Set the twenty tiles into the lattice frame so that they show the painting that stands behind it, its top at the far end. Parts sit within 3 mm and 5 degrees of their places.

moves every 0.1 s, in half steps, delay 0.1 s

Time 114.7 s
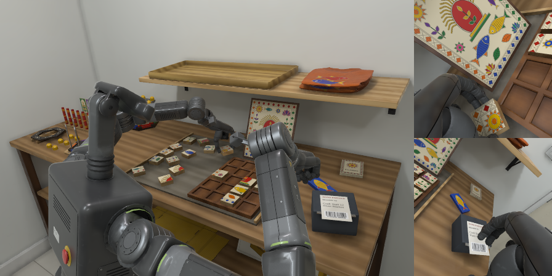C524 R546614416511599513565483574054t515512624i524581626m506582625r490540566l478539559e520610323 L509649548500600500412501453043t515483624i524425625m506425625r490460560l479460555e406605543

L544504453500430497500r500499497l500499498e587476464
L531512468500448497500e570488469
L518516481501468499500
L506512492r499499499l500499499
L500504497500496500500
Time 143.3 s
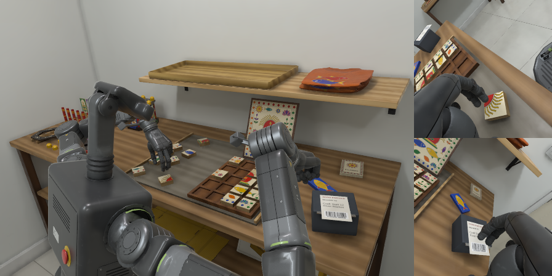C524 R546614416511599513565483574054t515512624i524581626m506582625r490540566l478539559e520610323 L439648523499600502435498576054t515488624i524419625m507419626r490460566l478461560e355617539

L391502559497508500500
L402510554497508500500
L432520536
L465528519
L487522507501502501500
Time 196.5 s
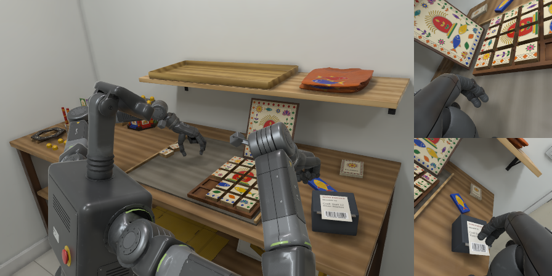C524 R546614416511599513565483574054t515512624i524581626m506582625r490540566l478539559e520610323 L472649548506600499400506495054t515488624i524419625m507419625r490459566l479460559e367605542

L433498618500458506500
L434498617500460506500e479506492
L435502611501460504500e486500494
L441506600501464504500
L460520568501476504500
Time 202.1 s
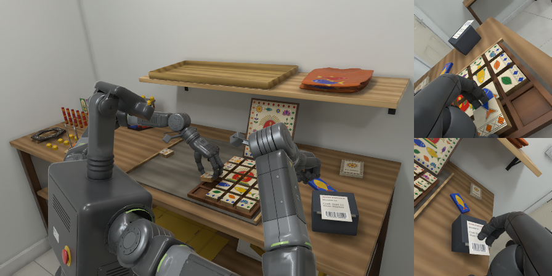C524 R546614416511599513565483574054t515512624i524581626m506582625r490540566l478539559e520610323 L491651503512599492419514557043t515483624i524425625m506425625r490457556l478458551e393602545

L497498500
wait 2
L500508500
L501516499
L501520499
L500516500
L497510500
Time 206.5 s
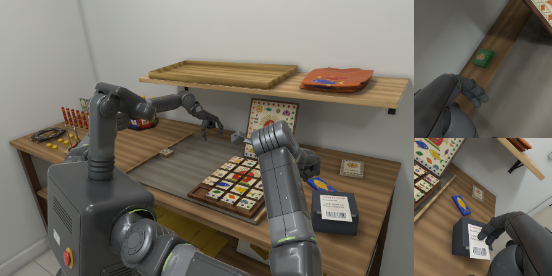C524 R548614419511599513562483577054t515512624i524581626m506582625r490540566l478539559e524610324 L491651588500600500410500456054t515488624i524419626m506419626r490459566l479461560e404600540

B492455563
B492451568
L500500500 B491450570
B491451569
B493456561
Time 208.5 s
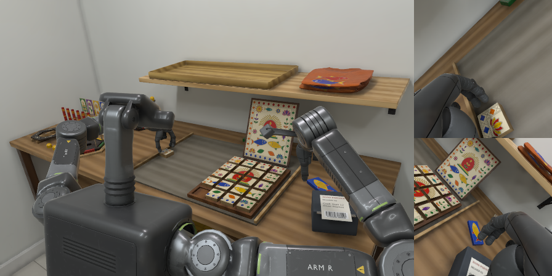C524 R558614437505599516528483594054t515512624i524581626m506582625r490540566l478539559e573610342 L440655574500600500434500425054t515488624i524419626m506419626r490459566l479461560e377602494

L499518498
L499516498t500497500i500503500m500503500
L497512499t500495500i500505500m500506500
Lt500495500i500505500
Lt500495500i500506500m500506500
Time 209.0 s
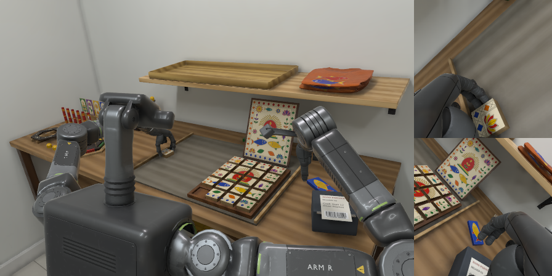C524 R558614438505599516528483594054t515512624i524581626m506582625r490540566l478539559e573610342 L440659574500600500434500424047t515485624i524423626m506423626r490459566l479461560e377605495

L499498498t500501500i500502500m500501500
Lt500496500i499502500m500502499
L499496498t501491499i499503499m500504498r500500497l500500498
L499482498t501487498i499505499m500506498
L500464494500498500500r500500497l501500497
L509444476500488500500t501487498i500506499m500506499r500500497e496456489
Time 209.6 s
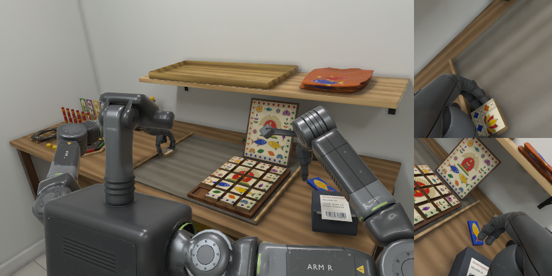C524 R558614438505599516528483594054t515512624i524581626m506582625r490540566l478539559e573610342 L440658574500600499435500424044t515484624i524425625m507425625r490459564l479461558e377605495

L520440453501474502500l501499498e492438482
L536456426499460503500r500500497l500500498e496430476
L545482409496450501500e506438479
L550500397494442502500r500499497l500500498e514458487
L553494394496438501500e525470494
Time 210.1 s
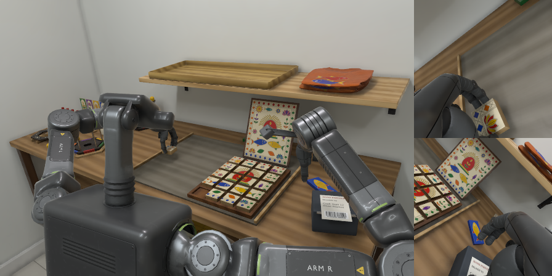C524 R558614437505599516528483594054t515512624i524581626m506582625r490540566l478539559e573610342 L448649559499600498459498409043t515483624i524425625m507425625r490459560l479460555e375591490

L551496390496436499500r500499497l500499498
L553496389496436499500
L551498390494436500500
L553500389494436500500t500488498r500499499l500499498e591462488
L553498389493436498500e596466484
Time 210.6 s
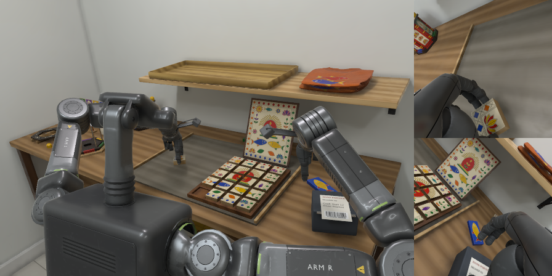C524 R558614437505599516528483594054t515512624i524581626m506582625r490540566l478539559e573610342 L461649531501600495513495401043t515483624i524425625m507425625r490458557l478459552e386582488

L553498387493436498500e599470479
L552498385493434498500
L551500388493436498500
L550500392494440496500
L546502400494444496500
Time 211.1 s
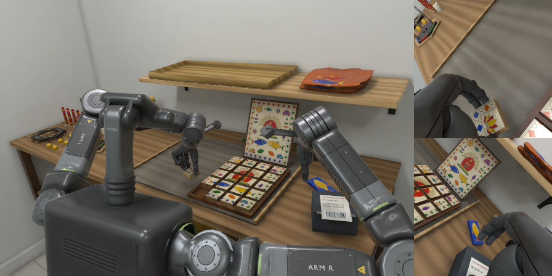C524 R558614437505599516528483594054t515512624i524581626m506582625r490540566l478539559e573610342 L475648504506600494562491422043t515483624i524425625m507425625r490457556l478459551e410575483

L534508421495456497500e564502478
L523514448495470497500e546506487
L510512473
L503504491497494499500
hold
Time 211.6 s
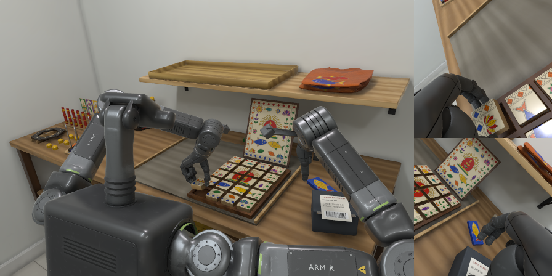C524 R558614437505599516528483594054t515512624i524581626m506582625r490540566l478539559e573610343 L482651490510599494581488443043t515483624i524425625m507425625r490457556l478459551e423575479

hold
L497498499
L497502499
L495514497
L496522499t502488498
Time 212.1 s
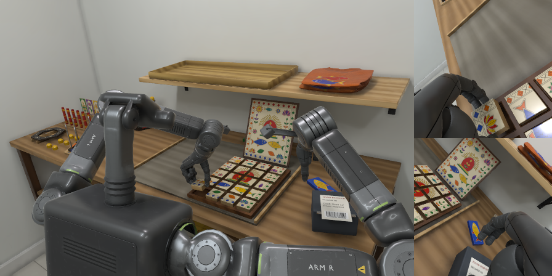C524 R558614437505599516528483594054t515512624i524581626m506582625r490540566l478539559e573610343 L482652490510599493581488443043t515483624i524425625m507425625r490457556l478459551e424576479

L496520499
L497514499
L497506499
L497504499t500493499i500504499m499504499
Lt500499500i500501500m500501500
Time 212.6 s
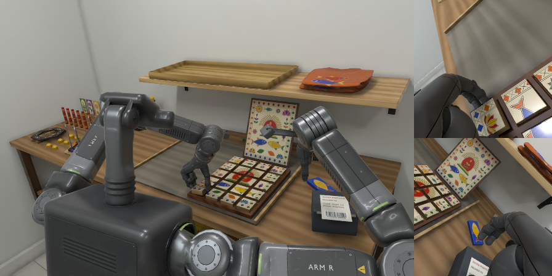C524 R558614437505599516528483594054t515512624i524581626m506582625r490540566l478539559e573610343 L481656490510599493581488443044t515483624i524425625m507425625r490457556l478459551e424578481

Lt500501500i500499500m500499500
Lt500501500i500498500m500498500
L497498499t500501500i500498500m500497500
Lt500502500i500497500m500497500
Lt500504500i500496500m500497500
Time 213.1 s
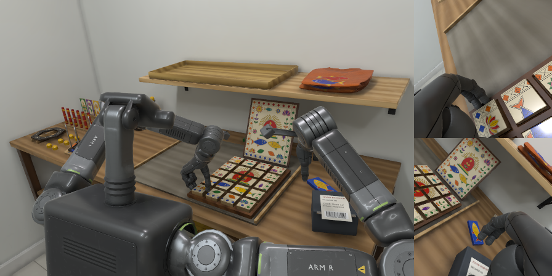C524 R558614437505599516528483594054t515512624i524581626m506582625r490540566l478539559e573610343 L481656489510599493581488443048t515486624i524423625m507422626r490457556l478459551e424578481

Lt500502500m500497500
L497492499m500497500
L497474499m500497500
L487454506500510500500r500502502l500501501
L465436522503532501500m500499500r500501504l501502505
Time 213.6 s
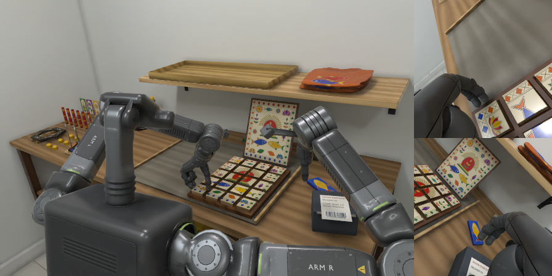C524 R558614438505599516528483594054t515512624i524581626m506582625r490540566l478539559e573610343 L481653490510599493581488443054t515488624i524419625m507418625r490458556l478459551e424577480

L439432538503556503500m500501500l500501504e411460500
L424436549506572504500r500501506l501501506
L417442553508580504500r500501505
L415444554508582504500r500501505l501501504
L415444554509582503500i499500500r500500502l500500502e347512497
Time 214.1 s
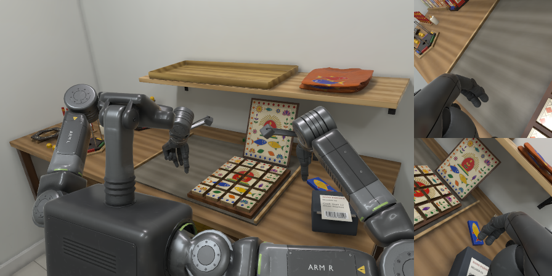C524 R558614437505599517528483594054t515512624i524581626m506582625r490540566l478539559e573610343 L465638500503600494540493408054t515488624i524419625m507419625r490460564l479461558e400570481

L420446550509578501500r500500501e348534494
L428454543509568501500e368554498
L444466534506552500500e403554499
L465478520504532501500
L484488508503516501500
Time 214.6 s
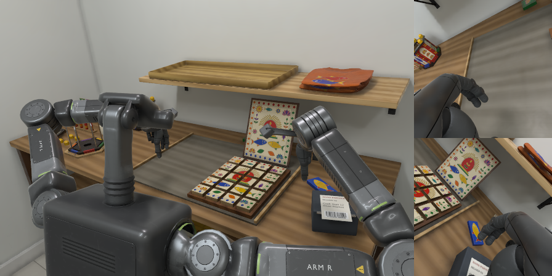C524 R558614438505599516528483594054t515512624i524581626m506582625r490540566l478539559e573610342 L448627512501600500484500401054t515488624i523419625m507419625r490460565l479461559e365579481

hold
hold
hold
hold
hold
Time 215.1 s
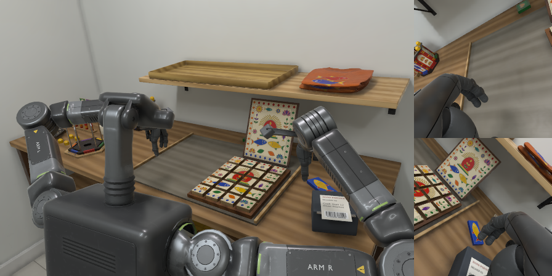C524 R558614437505599516528483594054t515512624i524581626m506582625r490540566l478539559e573610342 L447626512500600500479500402054t515488624i523419625m507419625r490460565l479461559e362581480

hold
hold
hold
hold
hold
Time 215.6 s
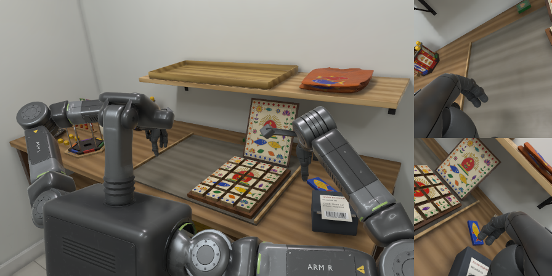C524 R558614437505599516528483594054t515512624i524581626m506582625r490540566l478539559e573610342 L447626512500600500480500402054t515488624i523419625m507419625r490460565l479461559e362580480

done
